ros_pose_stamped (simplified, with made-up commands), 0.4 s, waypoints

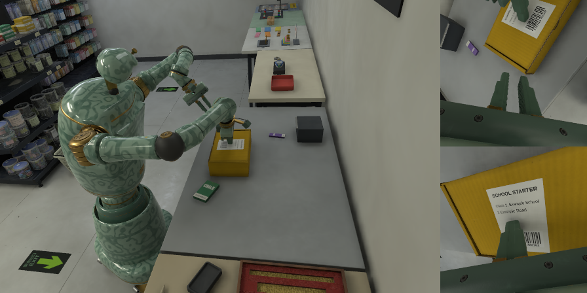R 581 35 88, 1 32 -95, -1 -95 -32, 0. L 484 151 176, 57 -15 -80, -81 -26 -53, 16. Base. Camera 725 -1025 805, -14 81 -57, 99 11 -9
right_pose: {position: {x: 0.5812, y: 0.0348, z: 0.0876}, orientation: {x: -0.986, y: 0.006, z: -0.004, w: 0.164}}
right_gripper: {position: 0.0000}
left_pose: {position: {x: 0.4835, y: 0.1514, z: 0.1761}, orientation: {x: -0.742, y: 0.593, z: -0.285, w: 0.128}}
left_gripper: {position: 0.0161}
base: {forward: 0.0000, left: 0.0000, turn_left: 0.000}

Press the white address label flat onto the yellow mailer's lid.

right_pose: {position: {x: 0.5695, y: 0.0342, z: 0.0954}, orientation: {x: -0.987, y: 0.006, z: -0.003, w: 0.162}}
left_pose: {position: {x: 0.4839, y: 0.1516, z: 0.1757}, orientation: {x: -0.742, y: 0.593, z: -0.285, w: 0.128}}
base: {forward: -0.0001, left: 0.0000, turn_left: 0.000}
